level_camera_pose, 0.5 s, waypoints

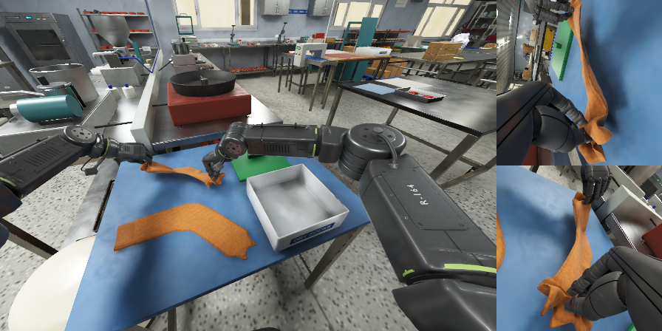R -121 402 422, -2 100 1, -85 -2 53, 0, tips 12 30 105, 18 42 106, 3 42 107, -11 38 102, -23 40 92. L -389 402 494, -4 86 50, -98 6 -18, 0, tips 13 -35 104, 16 -48 105, 2 -41 107, -10 -38 102, -23 -40 92. Base. Camera 1257, 0 64 77, 100 0 0
R470601356498600501415498553000t500500500i500500500m500500500r500500500l500500500 L403600374496586550402506482000t500500500i500500500m500500500r500500500l500500500 B500500500

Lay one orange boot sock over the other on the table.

R471600354498600500414498551000t505537479i497479489m501487493r500501500 L404600370496588548402506480000t505466480i501519491m503513492r500499500
